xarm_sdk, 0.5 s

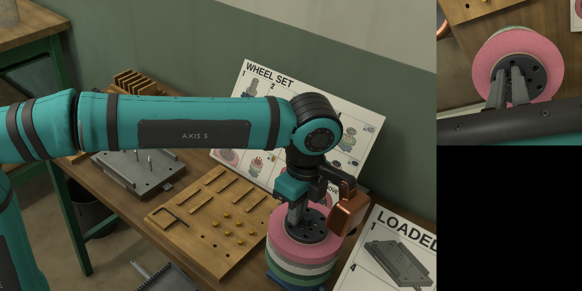R 374 -495 1007, 0 0 -100, 94 -35 0, 9. Base. Camera -211 -608 1644, 70 34 -62, 44 -90 0
arm.set_servo_cartesian([373.9, -494.8, 1007.0, 179.9, -0.1, 69.8])
arm.set_gripper_position(68)
base.move(0.0, 0.0, 0.0)

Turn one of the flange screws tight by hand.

arm.set_servo_cartesian([369.4, -495.0, 1007.6, 180.1, -0.1, 111.7])
arm.set_gripper_position(99)
base.move(0.1, 0.1, 0.0)
